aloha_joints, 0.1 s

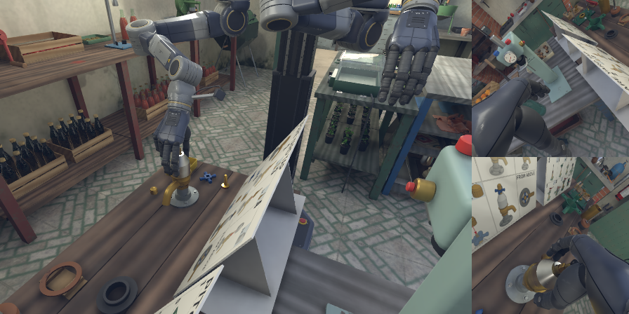R joints 44 79 -99 98 47 -58 56, 543 -138 128, 0 1 -100, 98 18 0, 67, tips 15 6 125, 24 88 126, 6 87 125, -10 40 66, -22 39 59. L joints -37 104 60 115 -79 -103 -75, 422 293 374, 0 0 -100, -100 0 0, 96, tips 15 12 123, 21 -106 124, 4 -106 125, -13 -107 122, -28 -104 102. Torso joints 616. Base. Camera 1022 224 546, -76 -32 -56, -41 91 4
[-0.638, 1.821, 1.056, 2.000, -1.371, -1.801, -1.316, 1.00, 0.015, 0.012, 0.123, 0.021, -0.106, 0.124, 0.004, -0.106, 0.125, -0.013, -0.107, 0.122, -0.028, -0.104, 0.102, 0.771, 1.375, -1.735, 1.709, 0.826, -1.013, 0.980, 0.70, 0.015, 0.006, 0.125, 0.024, 0.088, 0.126, 0.006, 0.087, 0.125, -0.010, 0.040, 0.066, -0.022, 0.039, 0.059, 0.616, 0.000, 0.000, 0.000]

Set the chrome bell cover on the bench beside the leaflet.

[-0.638, 1.821, 1.056, 2.000, -1.371, -1.801, -1.316, 1.00, 0.015, 0.012, 0.123, 0.021, -0.106, 0.124, 0.004, -0.106, 0.125, -0.013, -0.107, 0.122, -0.028, -0.104, 0.102, 0.772, 1.376, -1.735, 1.709, 0.827, -1.013, 0.978, 0.56, 0.015, 0.016, 0.125, 0.023, 0.079, 0.126, 0.006, 0.076, 0.125, -0.010, 0.040, 0.065, -0.022, 0.040, 0.059, 0.616, 0.000, 0.000, 0.000]
